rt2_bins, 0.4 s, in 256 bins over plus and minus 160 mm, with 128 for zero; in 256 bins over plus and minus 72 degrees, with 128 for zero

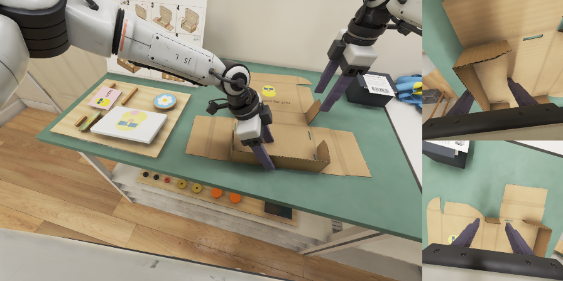R 623 -251 881, 0 0 -100, -100 1 0, 75. L 456 -106 799, -3 -51 -86, 100 -4 -1, 85. Base. Head 9 53. Camera 141 12 1233, 60 10 -79, 16 -99 0

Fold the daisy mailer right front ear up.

0 111 129 107 128 128 128 106 128 128 128 128 128 128 85 128 128 128 128 128
